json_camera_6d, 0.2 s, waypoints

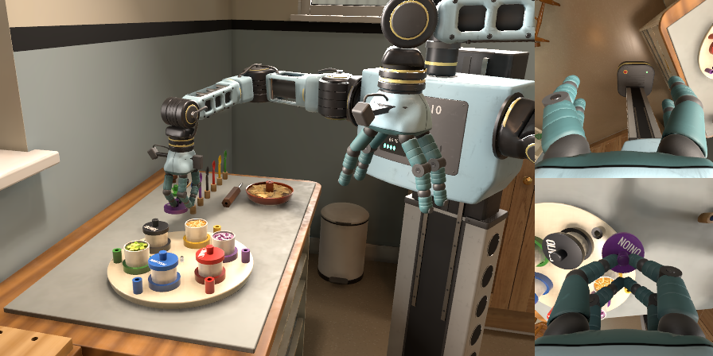R -207 57 1173, -3 94 33, 35 -30 89, 9, tips 18 -13 130, 19 12 131, -19 5 130, -19 -5 130. L 172 12 667, -2 94 33, -67 -25 69, 112, tips 19 66 131, 19 -66 131, -19 -66 131, -19 66 131. Base. Camera 561, 2 -94 -33
{"right": {"position": [-0.207, 0.057, 1.173], "rotation": [-0.936, -0.145, 0.322, 0.351, -0.300, 0.887], "gripper": 0.009, "thumb": [0.018, -0.013, 0.130], "index": [0.019, 0.012, 0.131], "middle": [-0.019, 0.005, 0.130], "ring": [-0.019, -0.005, 0.130]}, "left": {"position": [0.172, 0.012, 0.667], "rotation": [-0.738, 0.210, -0.641, -0.675, -0.253, 0.693], "gripper": 0.112, "thumb": [0.019, 0.066, 0.131], "index": [0.019, -0.066, 0.131], "middle": [-0.019, -0.066, 0.131], "ring": [-0.019, 0.066, 0.131]}, "base": [0.000, 0.000, 0.000]}

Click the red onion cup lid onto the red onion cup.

{"right": {"position": [-0.153, 0.056, 1.121], "rotation": [-0.978, -0.089, 0.190, 0.208, -0.317, 0.925], "gripper": 0.000, "thumb": [0.018, 0.007, 0.121], "index": [0.019, -0.018, 0.113], "middle": [-0.019, -0.021, 0.112], "ring": [-0.019, 0.021, 0.112]}, "left": {"position": [0.171, 0.011, 0.667], "rotation": [-0.738, 0.209, -0.642, -0.675, -0.254, 0.693], "gripper": 0.112, "thumb": [0.019, 0.066, 0.131], "index": [0.019, -0.066, 0.131], "middle": [-0.019, -0.066, 0.131], "ring": [-0.019, 0.066, 0.131]}, "base": [0.000, 0.000, 0.000]}
